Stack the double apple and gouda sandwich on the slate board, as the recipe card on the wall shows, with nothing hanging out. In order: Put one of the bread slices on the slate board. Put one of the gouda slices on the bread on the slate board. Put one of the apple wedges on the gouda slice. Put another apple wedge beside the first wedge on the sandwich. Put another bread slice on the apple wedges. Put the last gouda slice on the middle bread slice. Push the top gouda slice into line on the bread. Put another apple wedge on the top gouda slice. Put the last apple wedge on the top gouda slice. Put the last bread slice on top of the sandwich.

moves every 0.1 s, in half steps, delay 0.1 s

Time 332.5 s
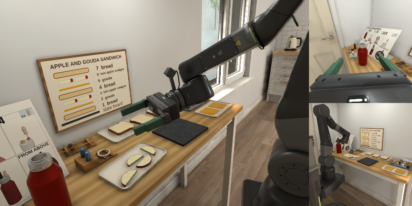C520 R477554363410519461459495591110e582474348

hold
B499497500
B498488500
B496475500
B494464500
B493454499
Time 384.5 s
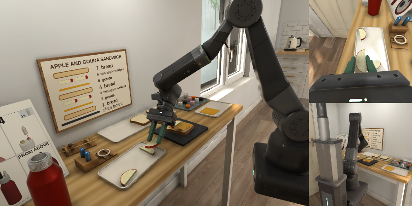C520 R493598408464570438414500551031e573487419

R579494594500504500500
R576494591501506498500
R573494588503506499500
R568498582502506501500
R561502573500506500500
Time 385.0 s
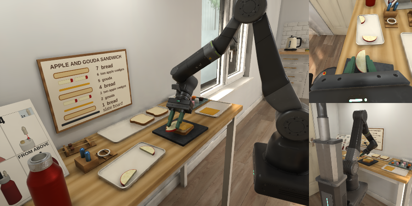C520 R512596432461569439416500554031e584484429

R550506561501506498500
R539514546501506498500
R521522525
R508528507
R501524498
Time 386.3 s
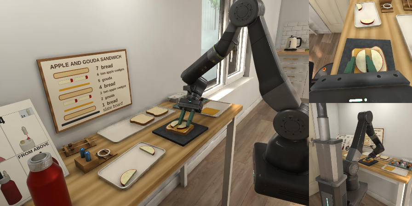C520 R526603449458570442419500559031e585486439

hold
hold
hold
R501498498500500500514
R501498498500500500507
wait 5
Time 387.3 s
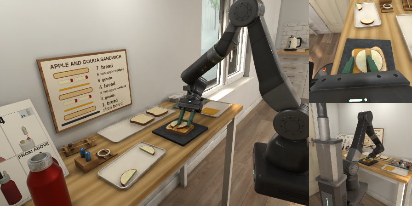C520 R526603449458570442419500559038e585486439

R503500497
hold
hold
hold
R500480500
R495462502503496499508
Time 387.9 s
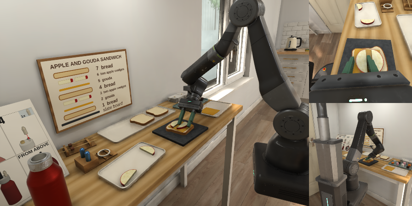C520 R526603449458570442419501559038e585486439

R476462515510478495500
R453472530519460490520
R434482542526448488500
R425490550529440489532
R422498553532438494500
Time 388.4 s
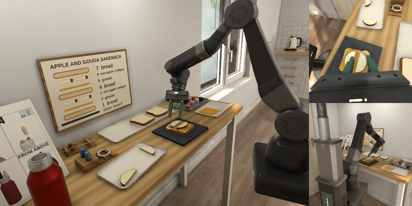C520 R515595457483581444404500529038e579488437

R422502553533436497540
R424502553533436501537
R424502553534436506527
R425502556533436510500
R425504556531438513509
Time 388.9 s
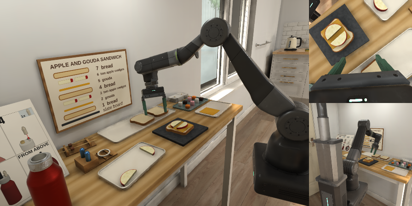C520 R495595471509594468403500474093e558502438

R432506552528442516500
R441508547522448516506
R452512538517458517500
R464514530512466513500
R479516518507480509500
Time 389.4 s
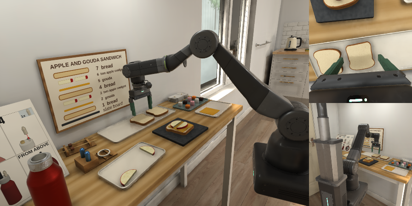C520 R477597484505600495429500430108e547511438

R490518509504492506500
R499512502
hold
hold
hold
R504512499500498500500
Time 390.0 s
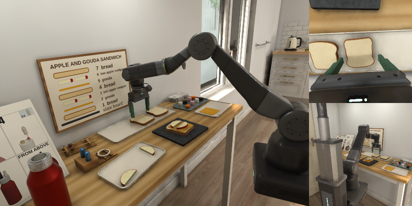C520 R473601487501600499436500423108e546513438

R506524502500496500500
R504530501
R504530501
R503526499
R503518499
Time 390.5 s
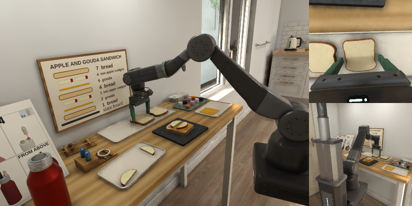C520 R474607487502600499437500422108e545515439

R503508499
hold
hold
R501498498500498500470
hold
hold
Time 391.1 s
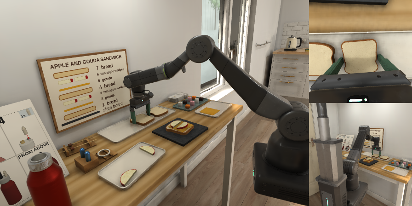C520 R474610487502600499438500422108e544516439

hold
hold
hold
R502502501500500500497
R502506501
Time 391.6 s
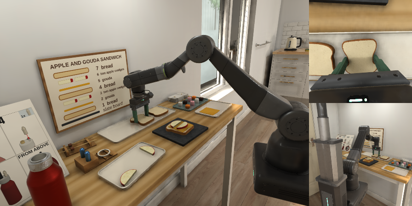C520 R474610487502600499438500422078e544516439

R503508499500500500495
hold
hold
R500498500
R500496500
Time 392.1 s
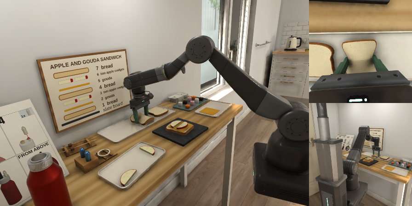C520 R474611487502600499438500422071e544516439

R501494498
R503484499
R503474499
R502462501
R503452499
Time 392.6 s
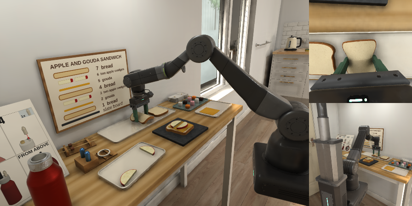C520 R474608487502600499438500422071e545515439

R503450499
R501456498
R500468500
R500480500
R503490499
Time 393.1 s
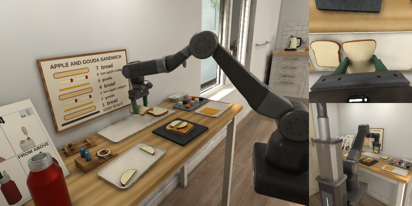C520 R474597487502600499438500422071e547512438

R503496499
hold
hold
hold
R517498489
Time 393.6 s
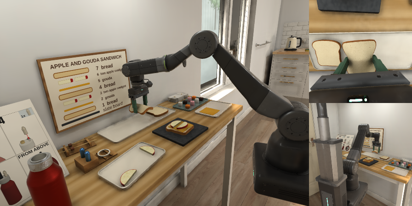C520 R474596487502600499438500422071e547512438

R533498478
R553494464
R569496450
R586496439
R598496433
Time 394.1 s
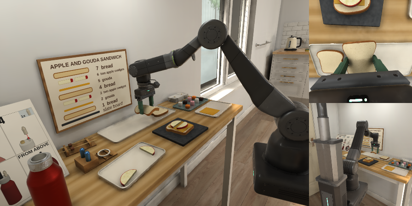C520 R485596480502600499438500422071e556502433

R601494432
R596496433
R588500438
R579502446500498500500
R567506454
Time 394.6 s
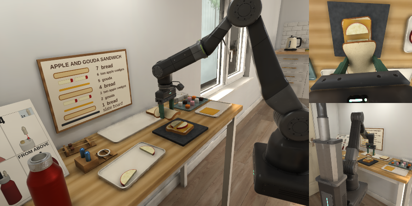C520 R511595461501600499438500422071e576486422

R553512464
R529522479
R509528493
R502524501
R502516501
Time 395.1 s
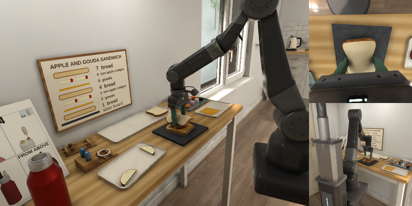C520 R522600453501600499439500421071e583483418

hold
hold
hold
hold
R500500500500500500537
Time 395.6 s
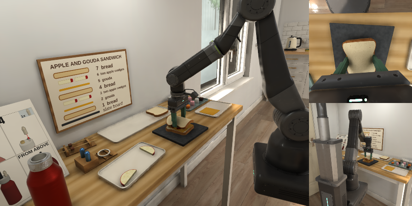C520 R522603454501600499439500421071e581483418

hold
hold
hold
hold
hold
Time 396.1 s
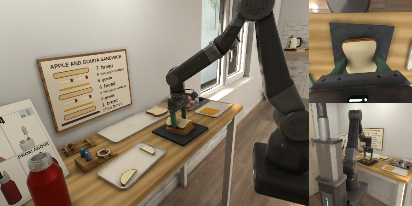C520 R522603454501600499439500421094e581483418

R503498499
hold
hold
hold
R502480501
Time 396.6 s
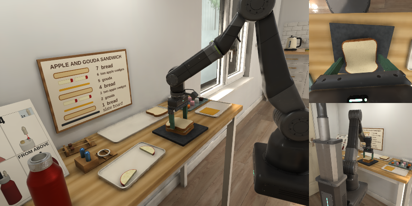C520 R522603454501600499439500421108e581483418

R507460505498496499492
R525458524494480492500
R543466547491462484479
R557480565489450477500
R568490577489442471477
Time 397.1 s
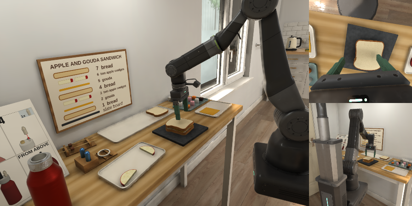C520 R529594461510599495456500410088e585482420

R573498581491438467500
R574504584496436464487
R574504584502434465500
R572504583506434466488
R573506581510436465500
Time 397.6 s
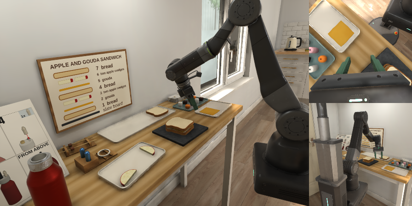C520 R548594484541591506515500401052e580486430

R569506580513438469490
R562508571514442473500
R554510562517448476494
R544512550515456482500
R533514537513466488500
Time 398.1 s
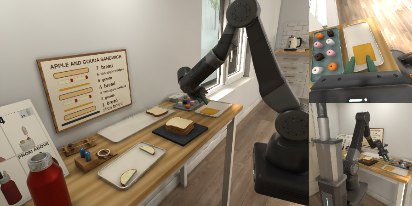C520 R564596502551577538560500420034e580487434

R520518522508478494500
R508520507503490497500
R502512501
hold
hold
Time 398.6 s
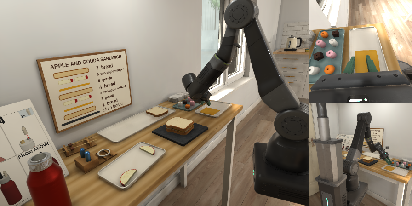C520 R569601508548571551573499432034e580488437

R517502489
R530506481
R537512475502502501500
R539518474
R528524482500502500500
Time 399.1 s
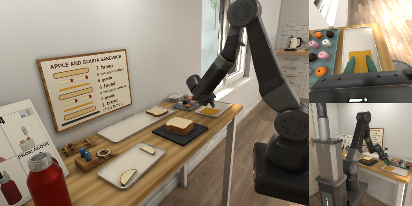C520 R575603504549570552573500431034e582487436

R512528491
R503526497
R501520498
R501512498
hold
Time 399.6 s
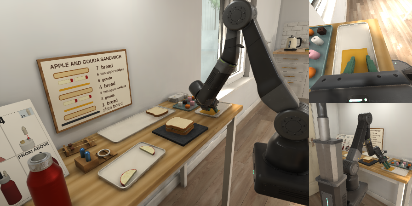C520 R578609502549570551572500431034e579489439

R501504498499500502490
R501504498499500502490
R501504498498500499490
R500504500498500499490
R500504500499500502490
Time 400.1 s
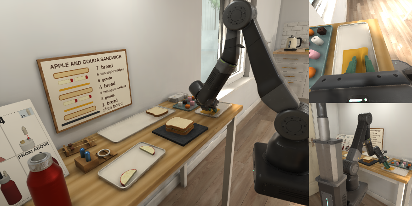C520 R578609502549570551572500431017e579489439

R503504499499500502492
R503504499498500499492
hold
hold
hold
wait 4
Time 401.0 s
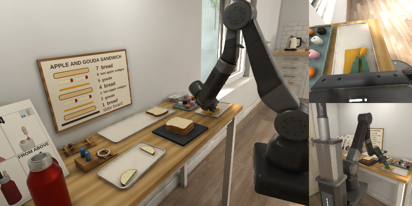C520 R578609502549570551572500431006e579489439

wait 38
R500502500
R500498500
R500492500
R500482500499500502495
R501470498
R501460498
R501456498
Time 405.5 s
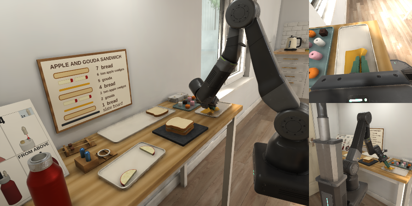C520 R578605502549571551572500431003e582487437

R503454499
R503456499
R501466498
R501478498
R500488500
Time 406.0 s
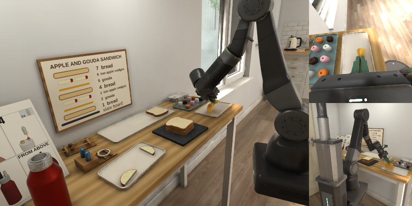C520 R578594502548571551572500431003e589483430

hold
hold
hold
R503498499
hold
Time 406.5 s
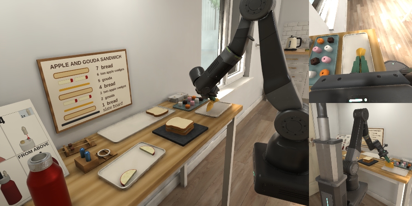C520 R577593502549571551572500431003e590482430

hold
hold
hold
hold
hold
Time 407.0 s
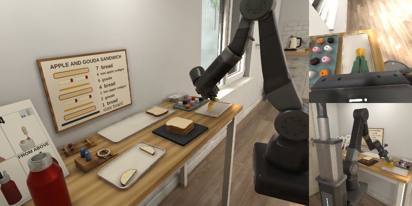C520 R578592502549571551572500431003e590482430

hold
hold
hold
hold
hold
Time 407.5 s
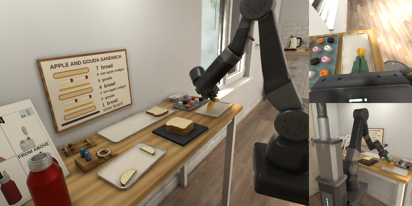C520 R578592502549571551572500431003e590482430

hold
hold
hold
hold
hold
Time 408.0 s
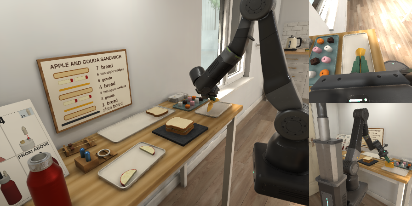C520 R578592502549571551572500431003e590482430

hold
hold
hold
hold
hold
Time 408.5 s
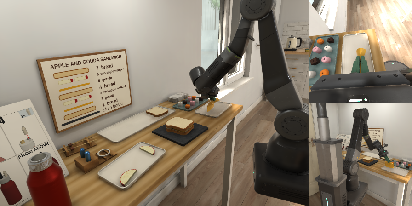C520 R578592502549571551572500431003e590482430

hold
hold
hold
hold
hold
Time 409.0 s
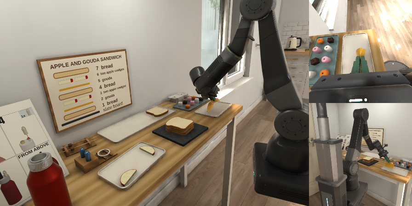C520 R578592502549571551572500431003e590482430

hold
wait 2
R494498492499510502500
R488496485495522507500
R481494476490538511500
R474492467488552517500
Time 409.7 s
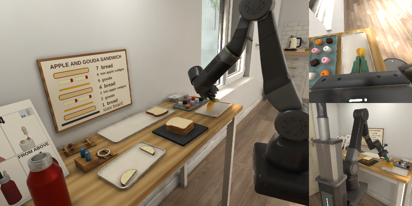C520 R576592501551573546566501425003e589482430

R467492461489560519500
R466492458490564522500
R464490457492568523500
R463488455494568521500
R463490455500568519500
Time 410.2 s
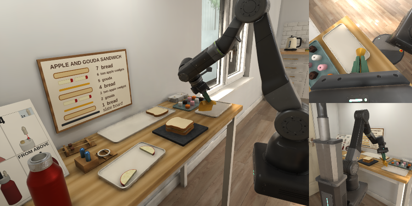C520 R567590491551586509516501401003e586484432

R461490454502570518500
R459488454503572516500
R459486454504572512500
R457488453504570508500
R457488453502570505500
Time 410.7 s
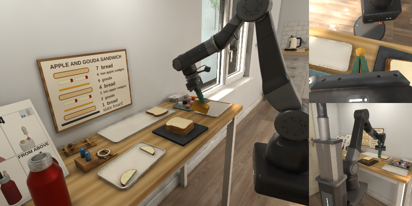C520 R556587479533593482451501413003e588483431

R457488455499572502500
R457488455496572499500
R454486456492570497500
R455486458486570497500
R457486459480568497500
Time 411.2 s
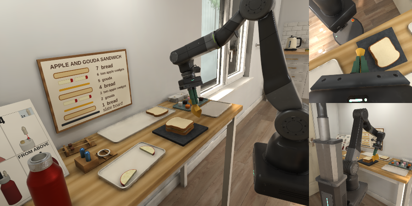C520 R543584466515592464407500463003e589482429

R458486462475566498500
R460488464474566501500
R459490466473566505500
R463490466474564508500
R467494469478560509500
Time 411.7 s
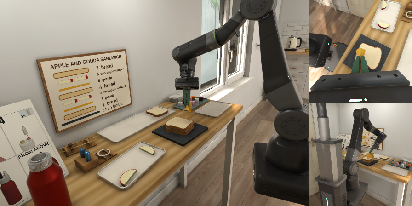C520 R532581457489583445402500520003e591482430

R473504475483550511500
R479514482488536509500
R488528492494520504500
R493536502
R488536509
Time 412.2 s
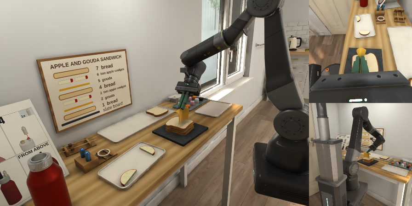C520 R524583450457571444421501561003e595480429

R485532514
R479528516
R479526518
R479526516
R480526514
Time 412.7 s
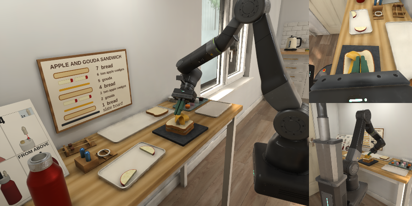C520 R519592454457571444421501561003e587485436

R486524510
R494522506
hold
R501504498
hold
